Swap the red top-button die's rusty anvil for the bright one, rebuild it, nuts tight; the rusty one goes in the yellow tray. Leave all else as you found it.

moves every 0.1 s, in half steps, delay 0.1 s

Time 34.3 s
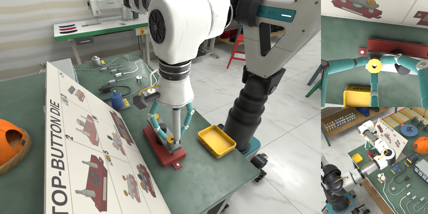C540 R507586319500600500492500600025t500482699i516509699m484509699e485511408

R507452510500538500500
R511452524500578500500e499460523
R515468545500612500500
R520492561500632500500t500512496i486491494m516491494
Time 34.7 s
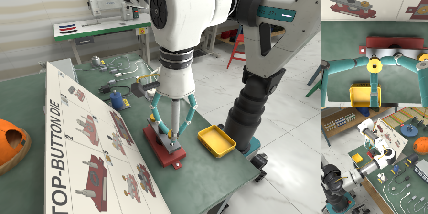C540 R508579321500600500517500598024t500482699i516510699m483509699e485505411

R525514570502640499500t500513496i484489493m519490493e485480556
R525528572502642499500t500515495i481488492m521488492
R525534570502644499500t500516495i480488492m522487491
R527538569502644499500e488494551
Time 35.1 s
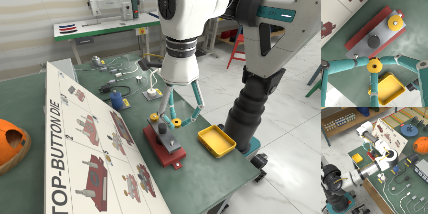C540 R511581330500600500576500565024t500482699i516509698m484509699e484503418

R524542566500644500500e489496549
R523544564500644500500e489498549
R523550562500644500500e490508543
R521554556501642498500e490512538
